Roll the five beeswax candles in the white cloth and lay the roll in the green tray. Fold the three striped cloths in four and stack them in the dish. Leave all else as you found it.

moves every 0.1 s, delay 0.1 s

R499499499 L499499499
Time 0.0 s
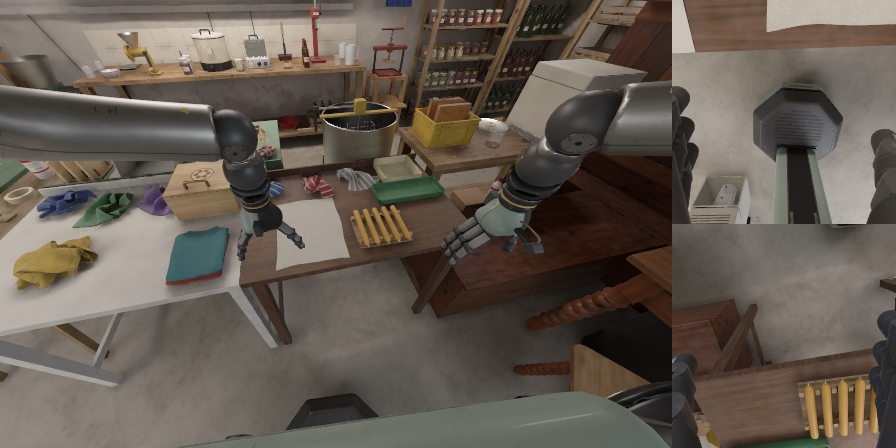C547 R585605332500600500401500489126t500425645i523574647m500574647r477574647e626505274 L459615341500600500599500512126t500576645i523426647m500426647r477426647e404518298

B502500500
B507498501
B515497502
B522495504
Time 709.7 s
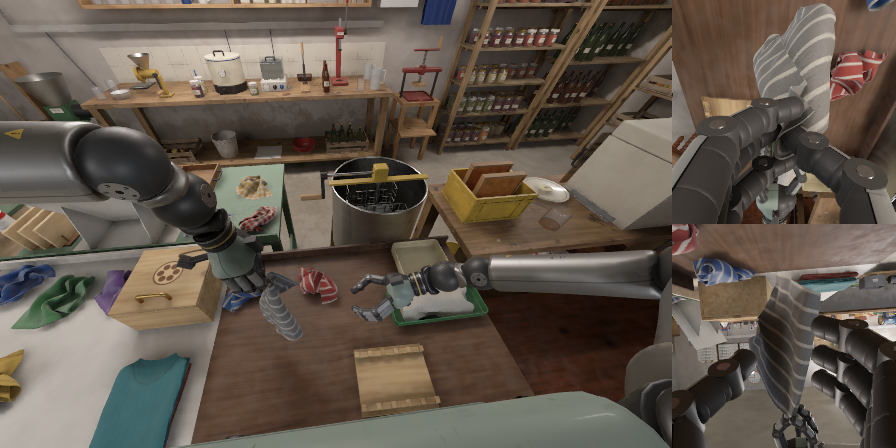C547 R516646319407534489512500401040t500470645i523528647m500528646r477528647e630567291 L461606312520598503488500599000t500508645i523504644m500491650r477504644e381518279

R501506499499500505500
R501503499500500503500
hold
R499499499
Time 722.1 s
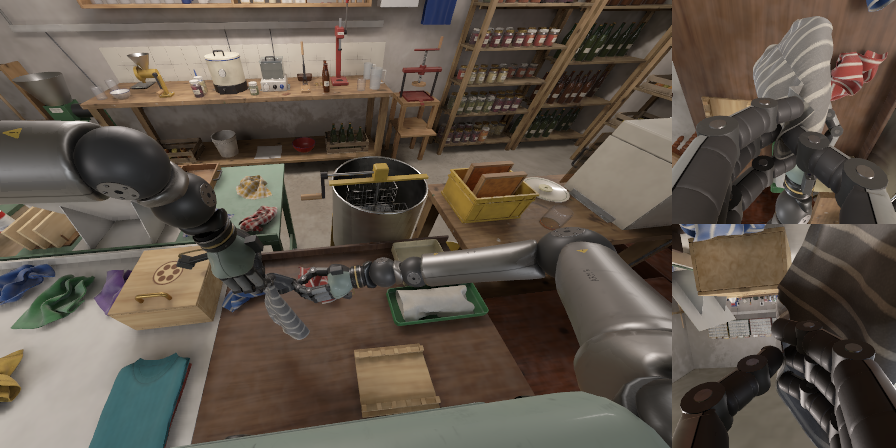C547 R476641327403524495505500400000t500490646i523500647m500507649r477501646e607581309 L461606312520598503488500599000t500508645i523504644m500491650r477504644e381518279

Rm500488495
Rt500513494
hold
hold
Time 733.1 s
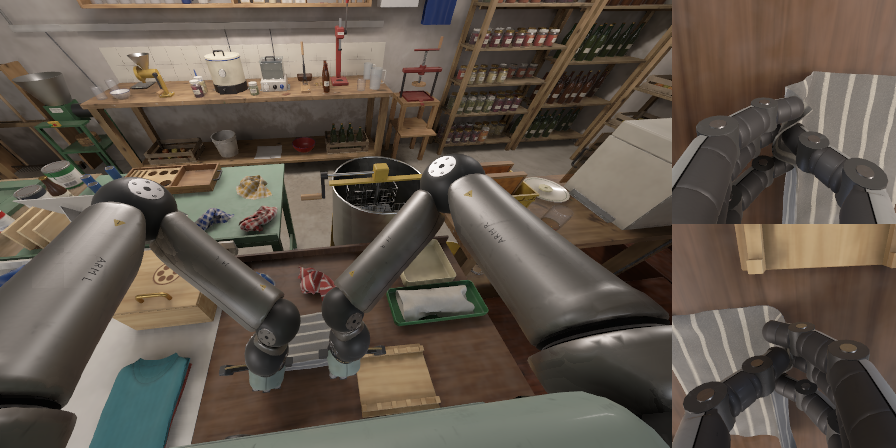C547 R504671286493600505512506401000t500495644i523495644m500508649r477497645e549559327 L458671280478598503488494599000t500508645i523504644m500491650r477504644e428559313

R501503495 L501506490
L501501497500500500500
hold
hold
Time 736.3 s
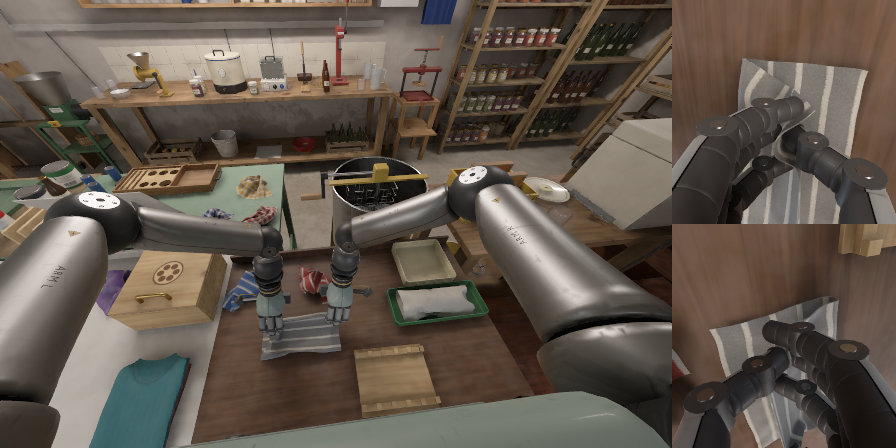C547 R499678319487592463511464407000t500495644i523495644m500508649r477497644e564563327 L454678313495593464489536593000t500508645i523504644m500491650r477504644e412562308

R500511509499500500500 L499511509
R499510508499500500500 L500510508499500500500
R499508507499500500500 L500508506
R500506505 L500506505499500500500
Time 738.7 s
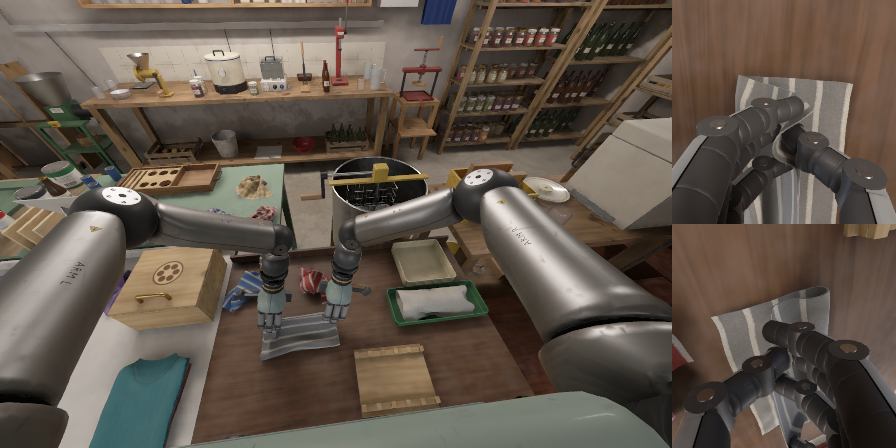C547 R496676319481591463511465407000t500495644i523495644m500508649r477497644e567563327 L450676314484591463489536593000t500508645i523504644m500491650r477504644e417561310

R494507504 L494507503499500500500
R497508504499500500500 L497508504
R500508504499500500500 L499508505499500500500
R501508506 L501508505
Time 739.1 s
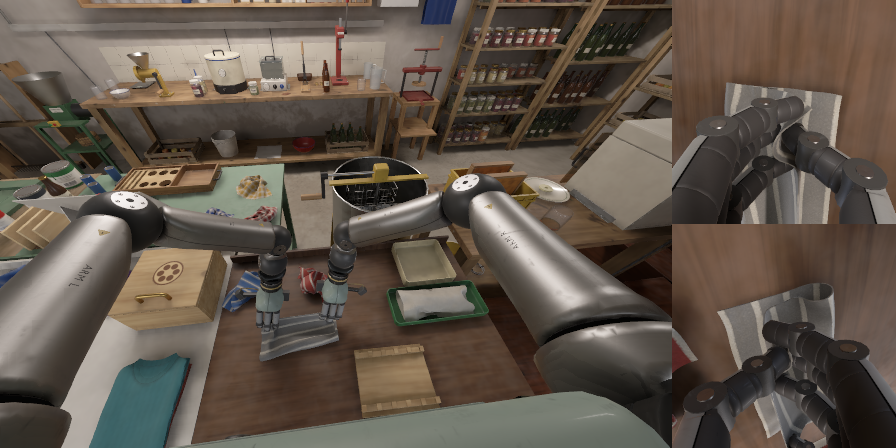C547 R494680321481590461511463408000t500495644i523495644m500508649r477497644e563566327 L449680316484591462489537592000t500508645i523504644m500491650r477504644e419563310

R502508505 L502508504
R505507503 L504507503
R507506502500500500500 L507505503500500500500
R508504502 L508504502
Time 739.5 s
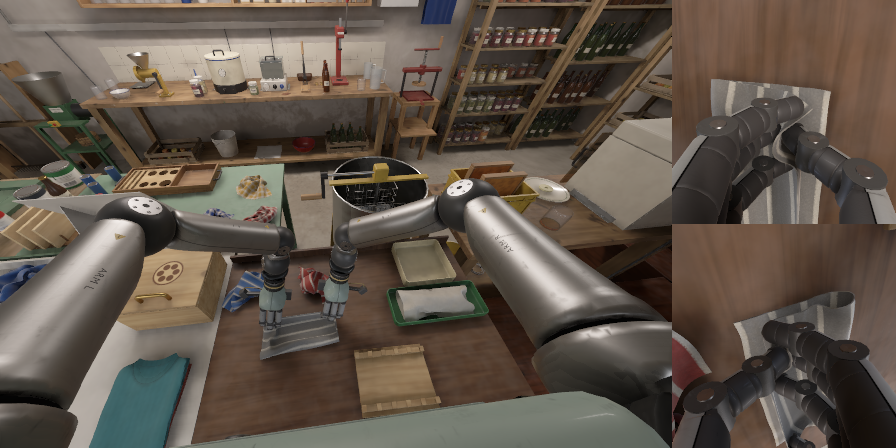C547 R496683323481590461511462408000t500495644i523495644m500508649r477497644e563568326 L450683318484591461489537592000t500508645i523504644m500491650r477504644e422566311

R508503501 L507504501
R506502501 L505503500
R504502500 L503501499
L502500499
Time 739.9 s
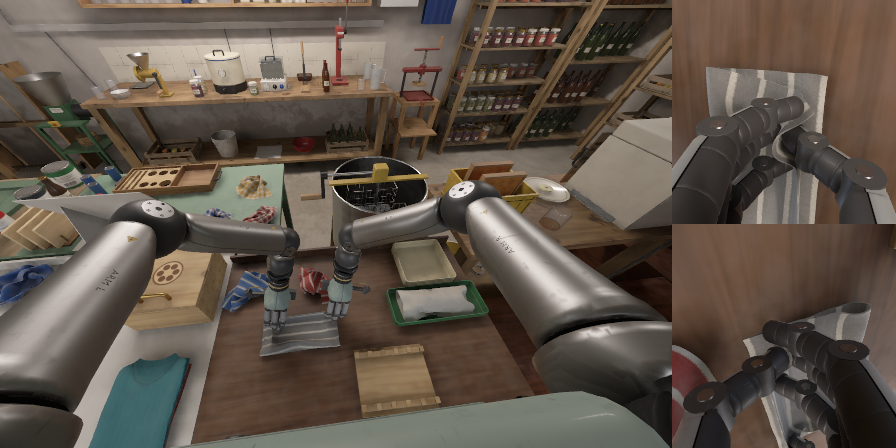C547 R498685324481590461511462408000t500495644i523495644m500508649r477497644e564569326 L453685319484591461489537592000t500508645i523504644m500491650r477504644e425568311

hold
hold
R501499499 L500500500
R502500500 L501500500
hold
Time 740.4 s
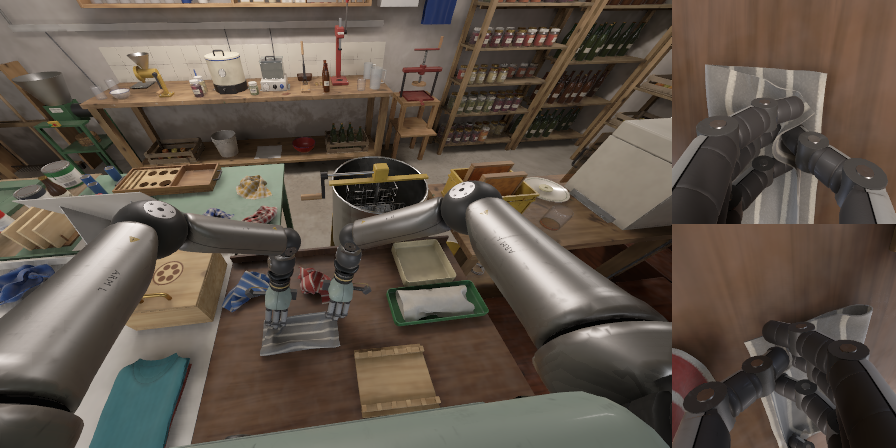C547 R499685325481590461511463408000t500495644i523495644m500508649r477497644e564569326 L453685319484591461489537592000t500508645i523504644m500491650r477504644e425568311

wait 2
Rt500508496i500502501m500489495r500501500 Lt500491496i500498501m500512495r500498501
Rt500498499i500511502m500498497r500510502 Lt500500498i500489502m500503496r500489502
Rt500488500i500518502m500508498r500514501 Lt500510500i500486502m500492498r500479503
Rt500484501i500522502m500512498r500519502 Lt500514500i500481501m500490497r500483501
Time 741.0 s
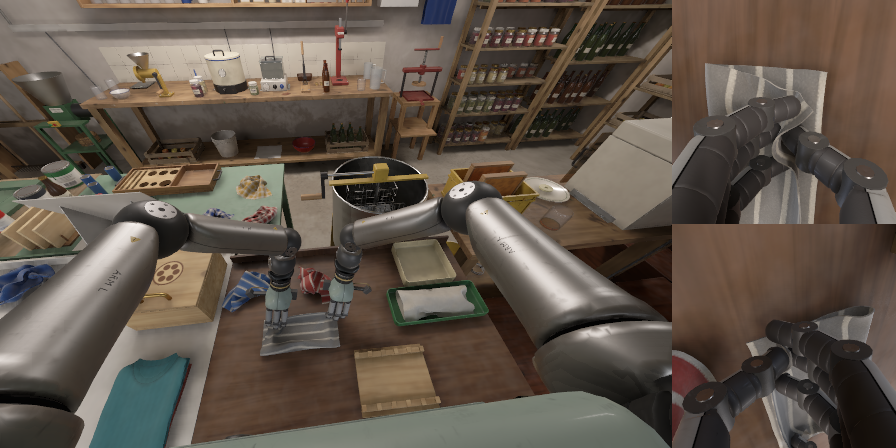C547 R499685325481590461511462408000t500493644i523502645m500510648r477503646e564569326 L453685319484591461489537592001t500508644i523497646m500490648r477496646e425568311

Rt500483501i500518501m500512498r500515501 Lt500515501i500485501m500489498r500485501
Rt500490501i500511501m500507500r500512501 Lt500509500i500488501m500493499r500491500
Rm500503500 Lt500504500m500497500
Rt500499500
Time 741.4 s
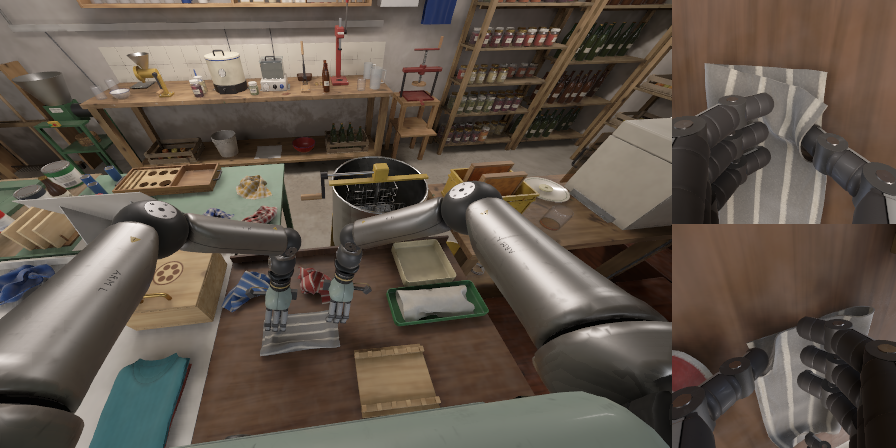C547 R499685325481590461511462408025t500478645i523519647m500520647r477519647e564569326 L453685319484591461489537592024t500521645i523482647m500480646r477482646e425568311

Lr500498500
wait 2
R500498500t500497500i500503500m500503500r500503500 L500499501t500503500i500496500m500497500r500496500
R500497502500500501500t500496500i500504500m500504500r500504500 L500498503t500504500m500496500
R499496505i500504500m500503500 L500496504i500496500
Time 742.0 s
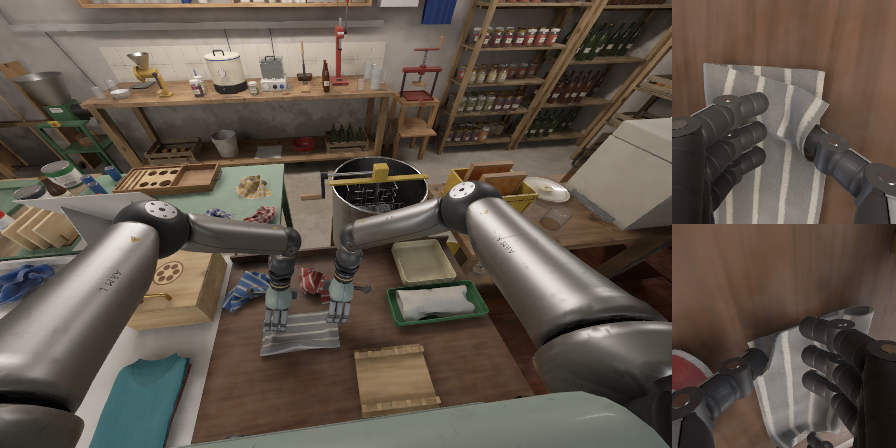C547 R499685325480590461511462408028t500477645i523521647m500522647r477522647e564569326 L453685320484591461489537592027t500523645i523478647m500478647r477478646e426568311

R499495506 L499495506
R499493507501500500500 L499493507
R499491507502500500500 L499491506501500500500
R499490505503500500500 L499490505503500501500
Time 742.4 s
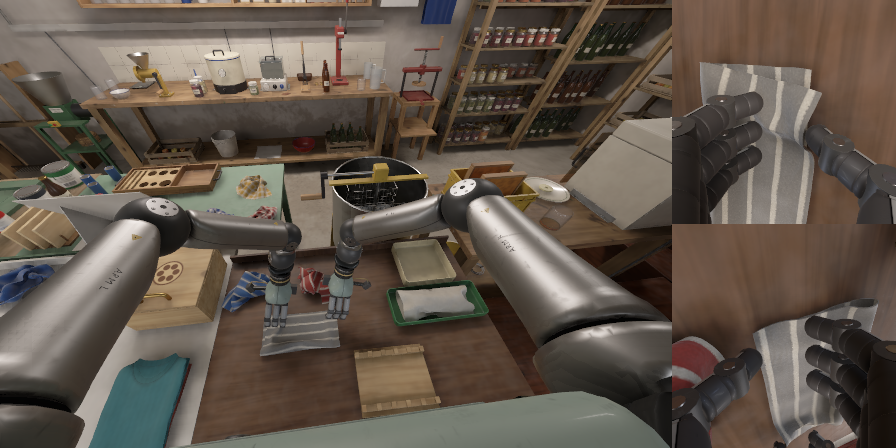C547 R498682329480590462511464408032t500474645i523524647m500524647r477524647e564567327 L453682323484591462489537592032t500525645i523476647m500476647r477476646e426566311

R500489503503500501500 L499489503504500501500
R500488502504500501500e503488502 L500487502505500500500
R500487501506500500500e505486501 L500487501506500500500
R500487499507500500500 L499487500506500501500
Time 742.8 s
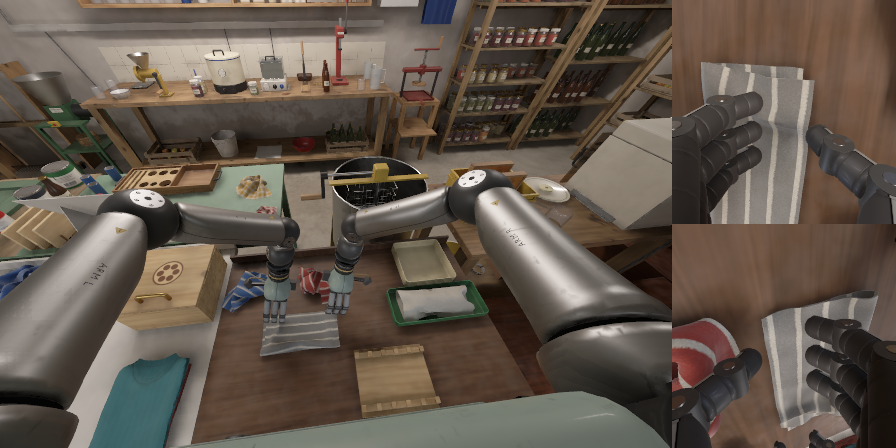C547 R498677330479593468511470405032t500474645i523524647m500524647r477524647e566562327 L452677325483593469489530595032t500525645i523476647m500476647r477476646e422561311

R500487499507500501500 L500488499507500501500
R500489499506500501500 L501489499507500501500
R499490499506500501500 L501490499506500501500
R500492498504500501500 L500492498504500500500
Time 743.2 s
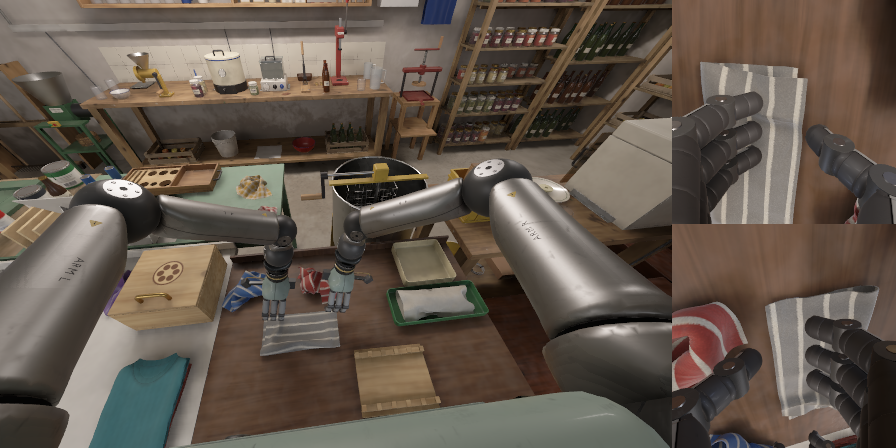C547 R498672330478595478512480403032t500474645i523524647m500524647r477524647e571557327 L453672325482596478488520597032t500526645i523476647m500476647r477476646e418557311

R500494499503500500500 L499494499503500500500
hold
L500499499
hold
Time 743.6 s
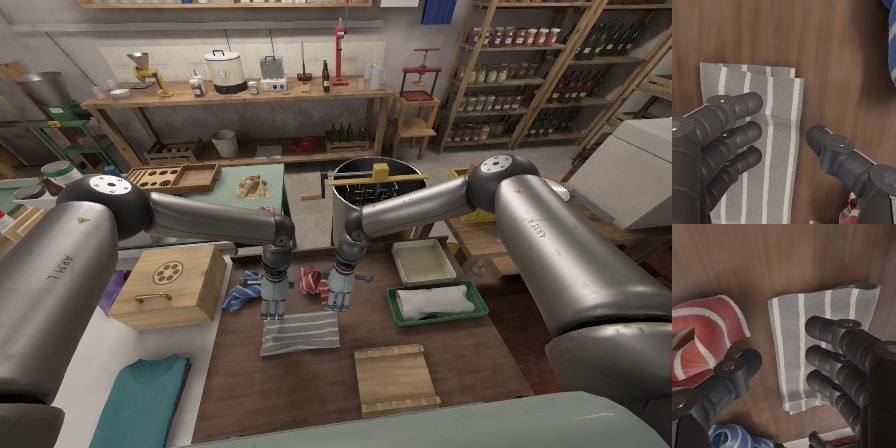C547 R498671331478596480512482402032t500474645i523524647m500524647r477524647e572556327 L453671325482596480488518598032t500526645i523476647m500476647r477476646e417556310

hold
R500499498500502500500t500497500i500503500m500503500r500503500 L499498499
R499498497501504499500t500494500i500506500m500507500r500506500 L497496500501500499500
R498497496501506497500t500490500i500509500m500510500r500510500 L494494501502500498500
R496497495501508496500t500489500i500511500m500511500r500511500 L493493501503499497500
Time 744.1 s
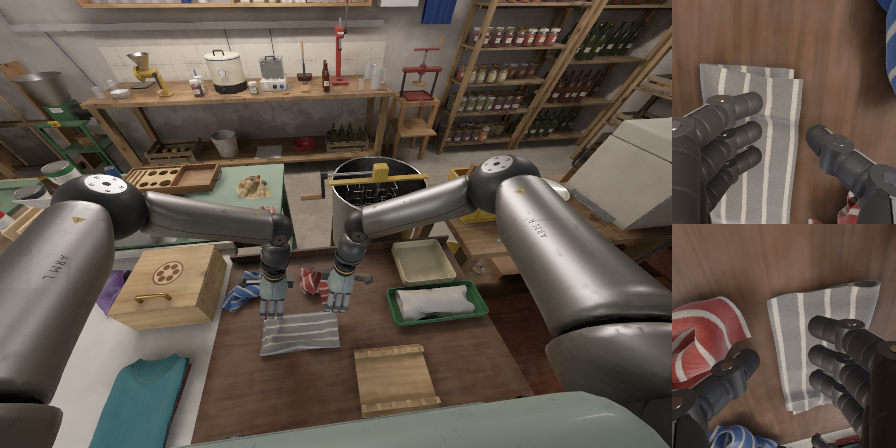C547 R497671330479596482506483402042t500470645i523529647m500529647r477529647e571556327 L451670326483597482488517598032t500526645i523476647m500476647r477476646e414554309

R495497495502510496500t500488500i500512500m500512500r500512500 L492492502503499497500
R495497495502511495500t500487500i500513500m500512500r500512500 L490491503503500497500
R495496495502512495500t500487500i500513500m500512500r500512500 L490490502504500497500
R495497494503511495500t500486500i500512500m500512500r500512500 L490490502504500497500
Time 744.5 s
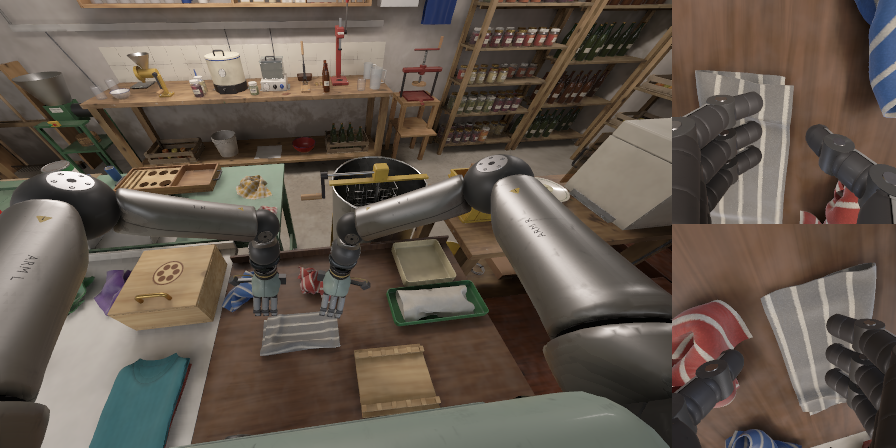C547 R496670328483598488488486402068t500457645i523543647m500542647r477542647e569556328 L447666327487598487489512599032t500526645i523476647m500476647r477476646e407551306

R495497494503512495500t500487500i500512500m500512500r500512500 L490491503504500497500
R495496494502512495500t500487499i500512499m500513499r500513499 L490491502503499497500
R496496495502511495500t500487499i500512499m500513499r500513499 L491490502503499497500
R495497495502511495500t500488500i500512500m500512500r500512500 L491490502504500496500
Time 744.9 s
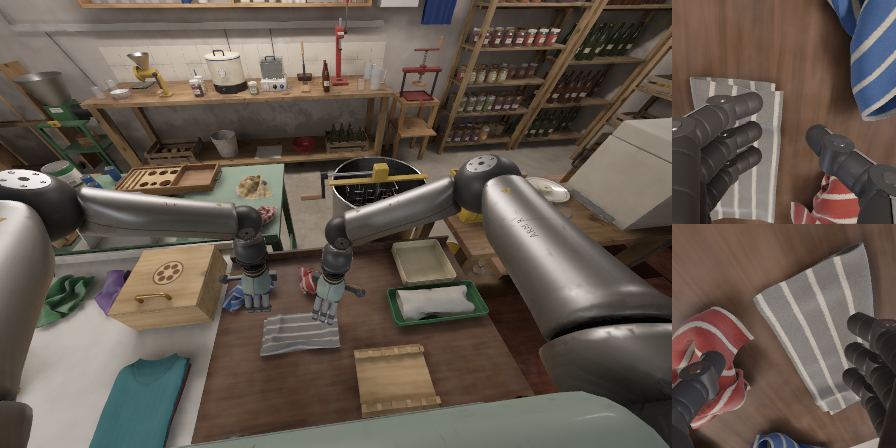C547 R494668326489599494470491405096t500443645i523556647m500557647r477557647e564557328 L443662329492599492488507599032t500526645i523476647m500476647r477476646e399548302

R495497495502512495500t500486500i500512500m500511500r500511500e482499501 L491491502504500496500
R495497495502512495500t500488500i500511500m500511500r500508501 L490491502503499497500e486496490
R496497494502512495500t500493501i500508500r500508500 L490491503503500497500e488493491
R494497494502512496500t500495500 L491490504503500498500e488494491
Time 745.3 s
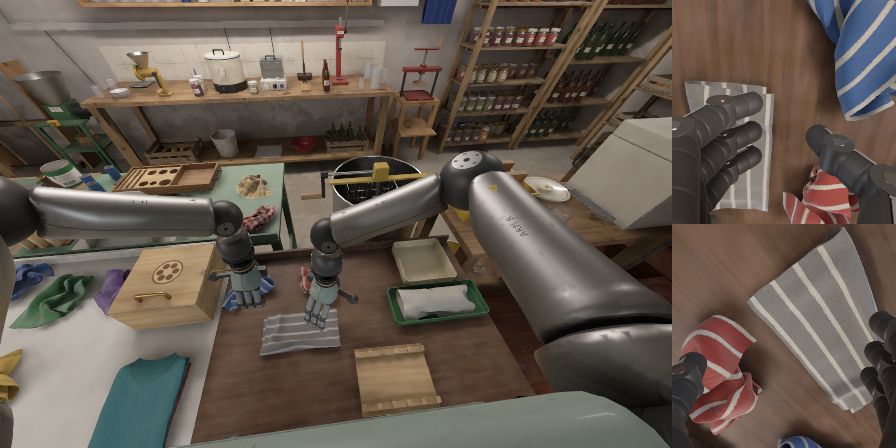C547 R491667325496600498453496412124t500429645i523571647m500571647r477569647e557556328 L439659331498600497488502599032t500526645i523476647m500476647r477476646e391545297

R494500494501512497500t500497500 L492492503502500498500e490497492
R494499495501512498500 L492492504
R492500494501513499500 L493493503501500500500
R492502493500513500500 L493493503
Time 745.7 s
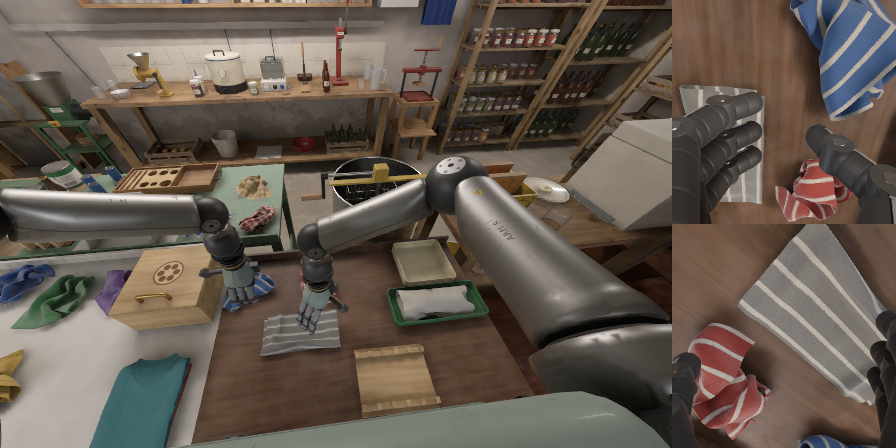C547 R488668322500600500436500423126t500427645i523572647m500572647r477572647e552558328 L435656332500600500488500599032t500526645i523476647m500476647r477476646e387544293

R492502493500512500500 L494493504
R492502493500513500500 L494493504
R492502493500513500500 L493493504
R492502494500513500500 L493494504
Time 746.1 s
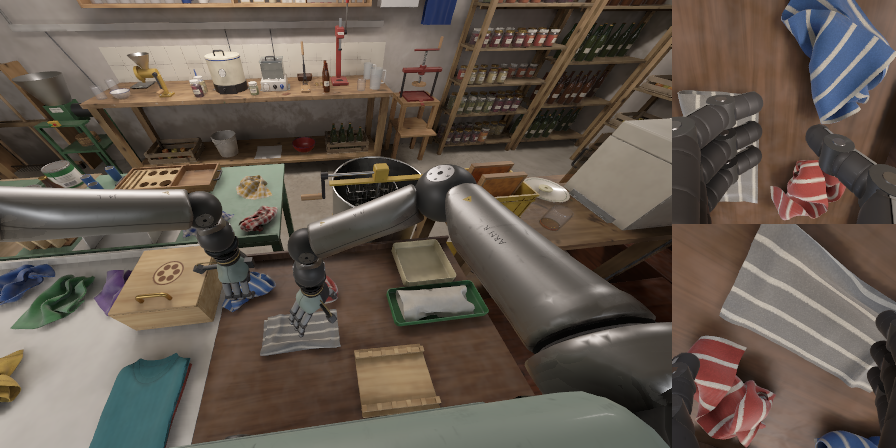C547 R484669319500600499422499437126t500426645i523572647m500572647r477572647e549562327 L432653334499600500488500599032t500526645i523476647m500476647r477476646e386542292

R491501494501513500500 L493494504
R491501493500512500500 L493493504
R492502493500512501500 L494493504
R492502493500513501500 L494493505
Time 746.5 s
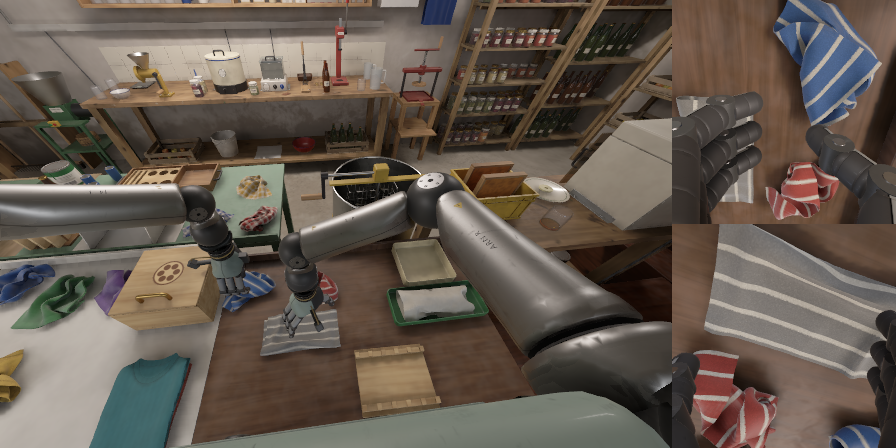C547 R480670317499600499412499453126t500426645i523572647m500572647r477572647e546565326 L428651337499600500488500599032t500526645i523476647m500476647r477476646e385541291

R492502493500513500500 L494493505
R492502493500513500500 L493493504
R491502493501513500500 L493493503
R491503493501513500500 L493493504
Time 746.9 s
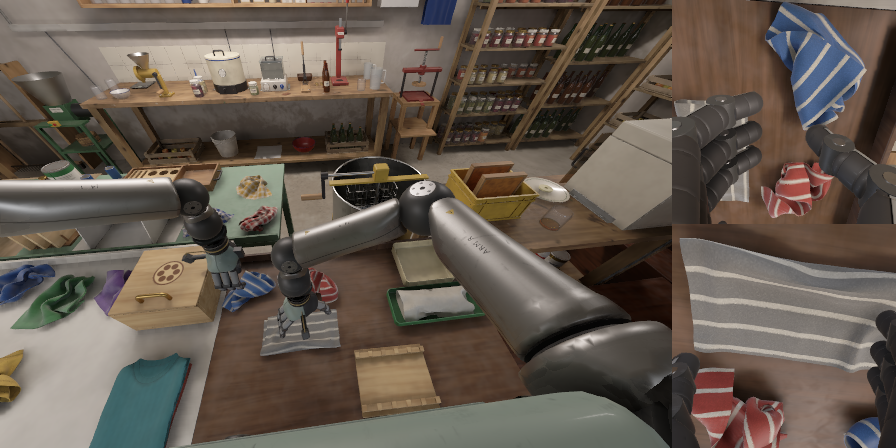C547 R476671314499600500404499472126t500426645i523572647m500572647r477572647e542569325 L425648339500600500488500599032t500526645i523476647m500476647r477476646e384539290

R492505494500512501500 L493493505
R493509495500510501500 L493493505
R497511496500506500500 L495494503
R500511498500503500500 L497495502
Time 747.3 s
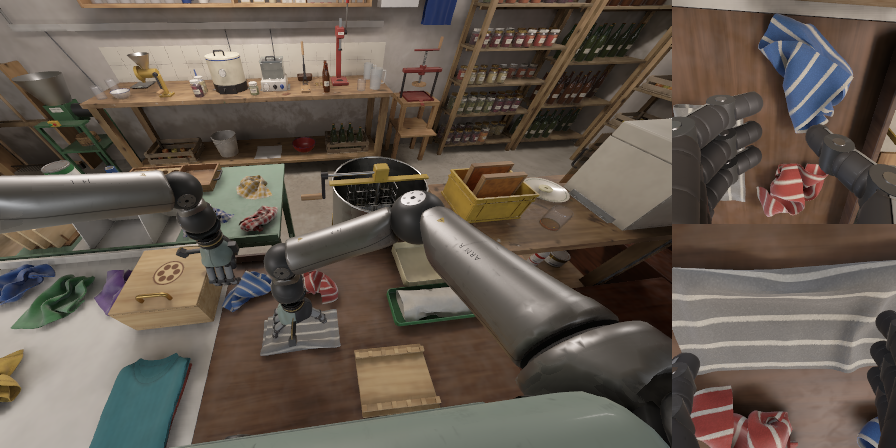C547 R473675312499600500401499487126t500426645i523572647m500572647r477572647e539573323 L421645341500600500488500599032t500526645i523476647m500476647r477476646e383538289

R501509499 L499497501
R501506499 L500498500
R501503499
hold
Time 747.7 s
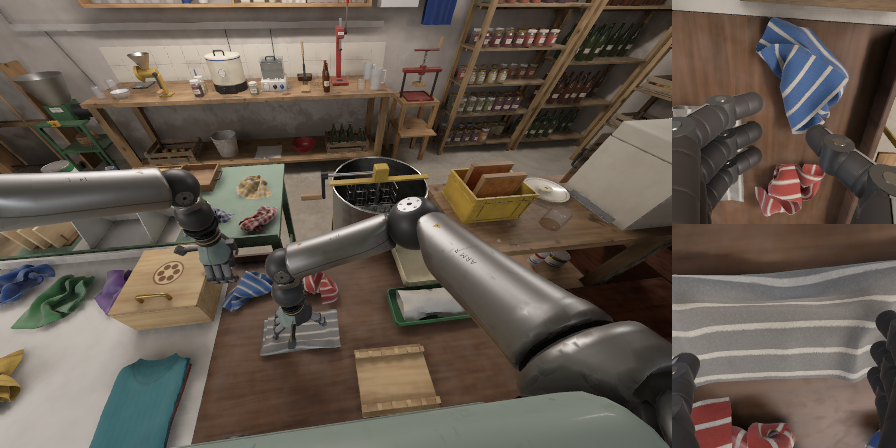C547 R473678312499600499401499488126t500426645i523572647m500572647r477572647e539575322 L421645342499600500488500599032t500526645i523476647m500476647r477476646e383538289

hold
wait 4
L502498499
hold
hold
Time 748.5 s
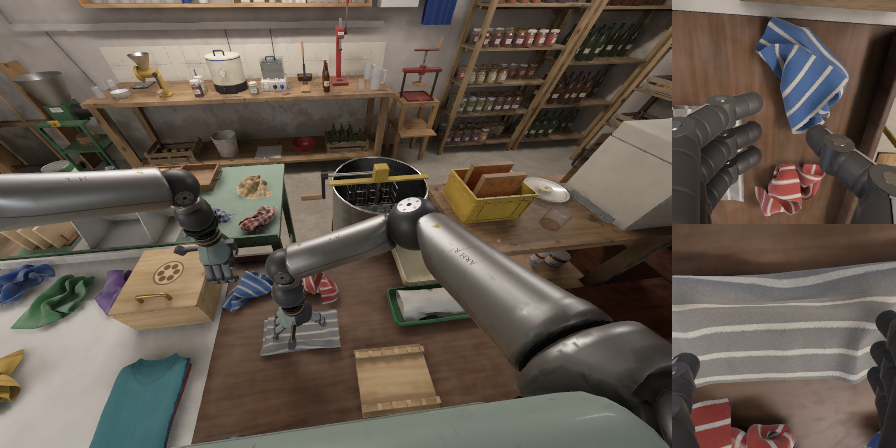C547 R473678312499600499401499488126t500426645i523572647m500572647r477572647e539575322 L421644342499600500488500599032t500526645i523476647m500476647r477476646e383538289

hold
R501500499
R501502499
R501505499e496501499
R501507499e496501499
R501508499
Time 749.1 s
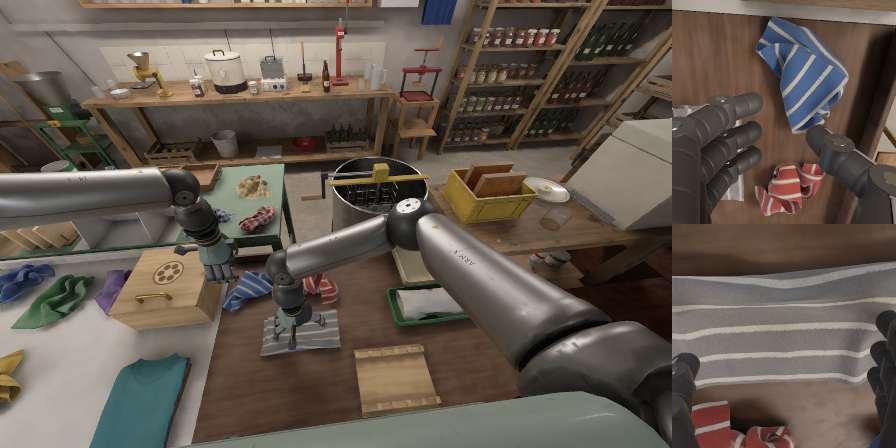C547 R473680312499600499401499488126t500426645i523572647m500572647r477572647e538575322 L421644342499600500488500599032t500526645i523476647m500476647r477476646e383538289

R501509499501500500500
R501509500
R502509499
R502508499
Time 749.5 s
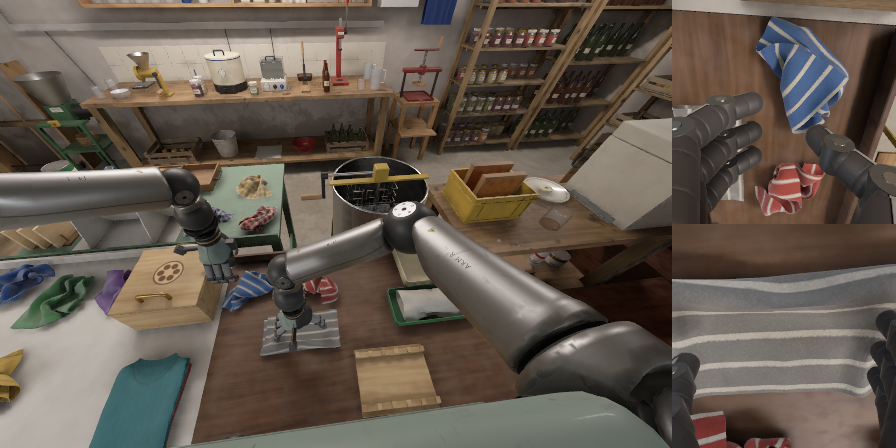C547 R473684312499600500401499488126t500426645i523572647m500572647r477572647e537578321 L421644342499600500488500599032t500526645i523476647m500476647r477476646e383538289

R501507500
R501505500
R501503499
hold
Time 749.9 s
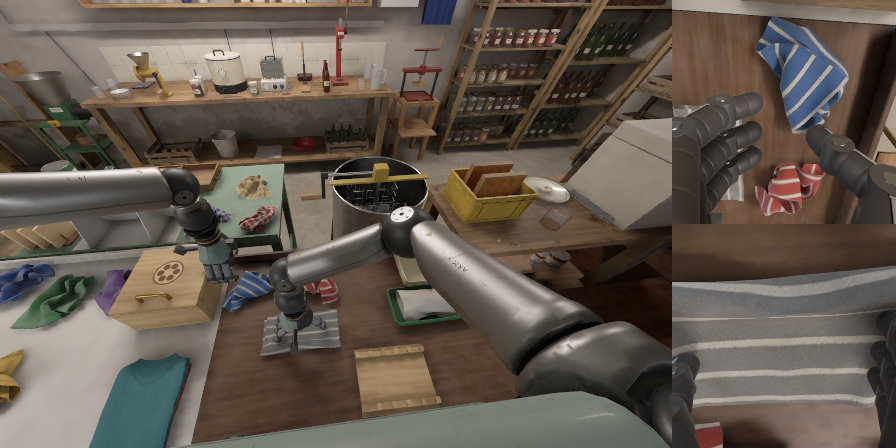C547 R473687312499600500401499488126t500426645i523572647m500572647r477572647e537579320 L421644342499600500488500599032t500526645i523476647m500476647r477476646e383538289

R501500499
hold
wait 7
R502501499
R502503499
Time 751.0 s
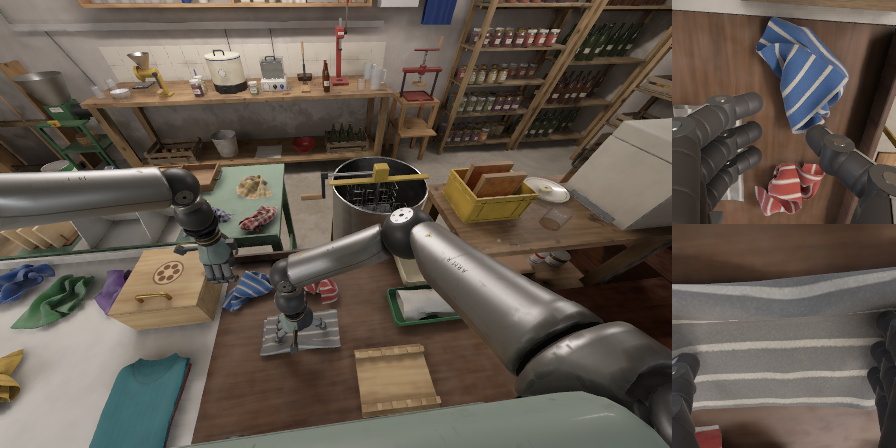C547 R473688312499600500401499488126t500426645i523572647m500572647r477572647e537580320 L421644342499600500488500599032t500526645i523476647m500476647r477476646e383538289

R501503499
R501503500
hold
R501503499t500501500i500499500
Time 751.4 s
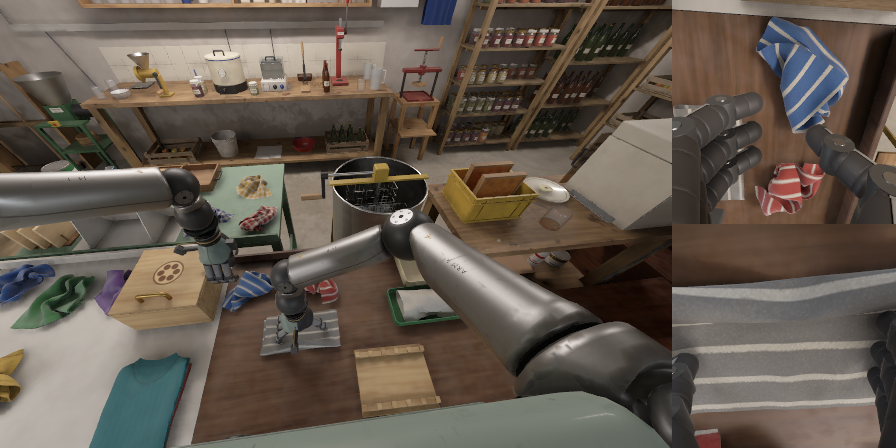C547 R473689313499600500401499488126t500426645i523573647m500572647r477572647e537580320 L421644342499600500488500599032t500526645i523476647m500476647r477476646e383538289

Rr500499500
hold
hold
Rm500501500
Rt500502501
Rt500503501
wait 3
Rt500507502i500496501m500497501r500496501
Rt500511504i500494502m500495502r500494502
Rt500514504i500492502m500493502r500493502
Rr500493502
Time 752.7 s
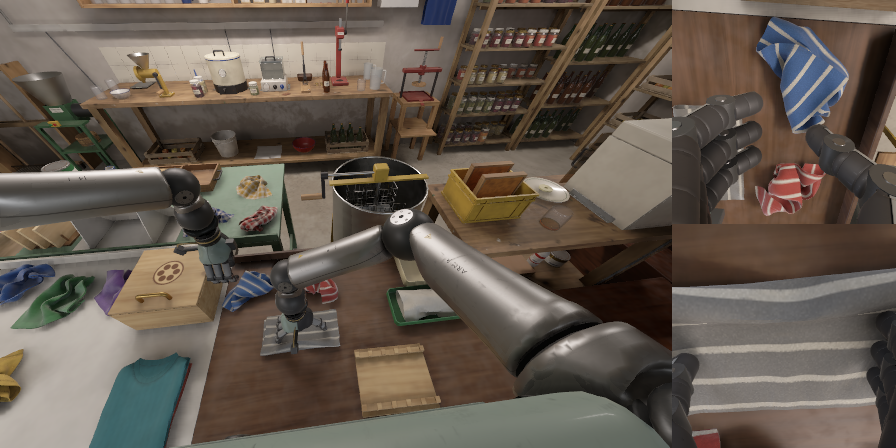C547 R472689313499600500401499488126t500427645i523571647m500571647r477571647e537580320 L421644342499600500488500599032t500526645i523476647m500476647r477476646e383538289

R502503499
R502503499t500510502m500495501r500495501
R502503499t500509502i500495501
Rt500509502m500496501r500496501
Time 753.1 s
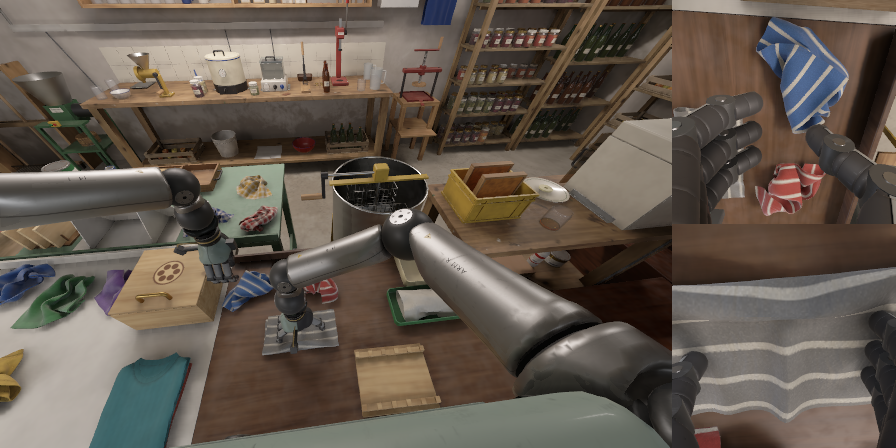C547 R473688313499600500401499488117t500433647i523567647m500567648r477567648e537580320 L421644342499600500488500599032t500526645i523476647m500476647r477476646e383538289

Ri500495501m500496501r500496501
R501503499t500508502r500496501
Rt500508501i500496501
R502502499i500496501m500496501r500496501
Rm500496500r500496500
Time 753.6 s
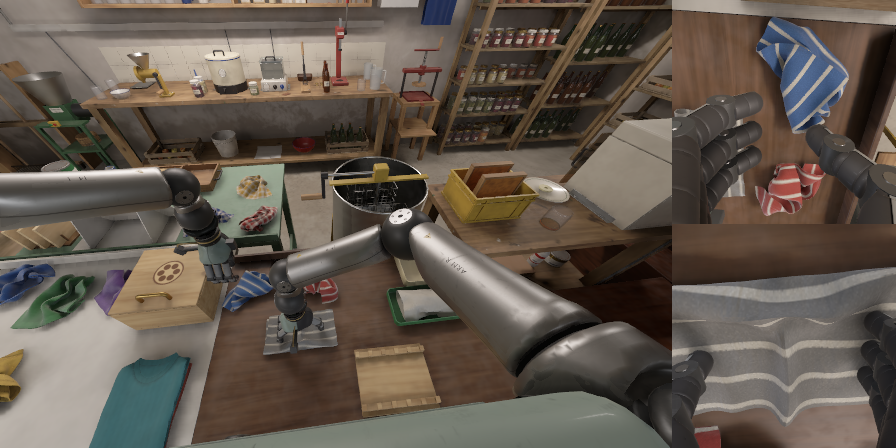C547 R473688313500600500401500488109t500438647i523564648m500565648r477564648e537580320 L421644342499600500488500599032t500526645i523476647m500476647r477476646e383538289

R501503499t500506500i500496500r500496500
Rt500506500i500496500m500497500r500496500
Rt500507500i500496500m500497500
Ri500496500m500496500r500496500
Rt500506500i500496500m500496500r500496500
